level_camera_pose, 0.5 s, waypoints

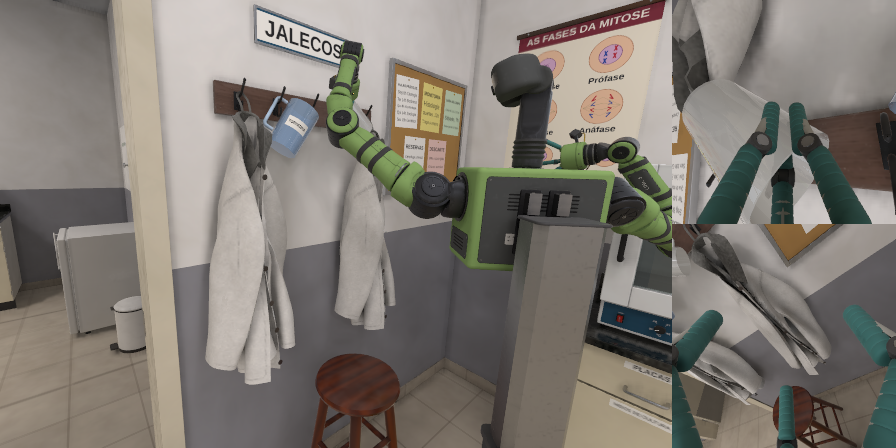R 667 -31 1057, -62 16 77, 78 6 62, 102. L 19 -176 1176, -9 75 66, -87 27 -42, 11. Camera 1466, 1 19 98, 100 -3 0
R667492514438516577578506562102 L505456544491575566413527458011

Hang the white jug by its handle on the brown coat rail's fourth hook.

L500457545486579560407511464001
